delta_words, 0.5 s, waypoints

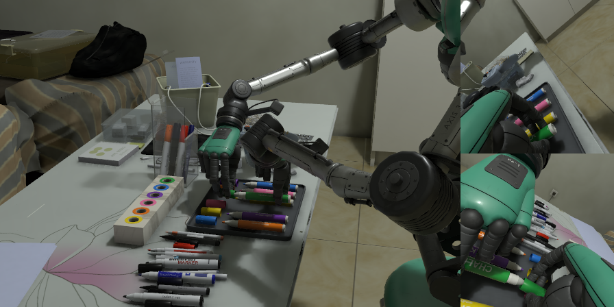R -8 521 1182, 3 98 -21, -41 -18 -89, 12, tips 15 33 124, 24 60 125, 7 61 125, -10 42 56, -22 42 51. L 102 519 1150, 4 99 16, -22 17 -96, 11, tips 15 -33 125, 23 -60 126, 6 -59 126, -10 -42 56, -22 -41 51. Base. Camera 1016, 0 35 94, 100 0 0

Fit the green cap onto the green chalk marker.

R right 8 near 2 tipaway 0 close 12t502516494i498491497m499492497r500500500l500500500 L right 0 close 11t502479493i498509497m499509496r500500500l500500500 B500500500
